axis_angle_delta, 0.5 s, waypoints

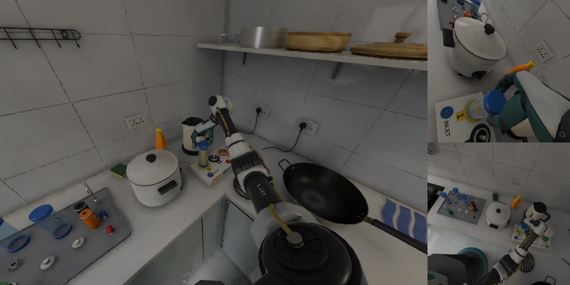R 552 -486 1005, 0 2 -100, 71 71 1, 57, tips 15 11 125, 24 83 125, 7 83 125, -10 40 66, -21 39 59. Base. Head -45 34. Camera 74 -69 1465, 56 -59 -58, -71 -71 2

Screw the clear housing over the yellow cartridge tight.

position: -0.1 -0.1 -0.1; rotation: -0.01 0.00 1.00 4.7; gripper: 5.1; thumb: 0.0 0.5 0.0; index: 0.0 -0.5 0.0; middle: 0.0 -0.5 0.0; little: 0.0 0.0 -0.1
base: 0.0 0.0 0.0
head: 0.1 0.0
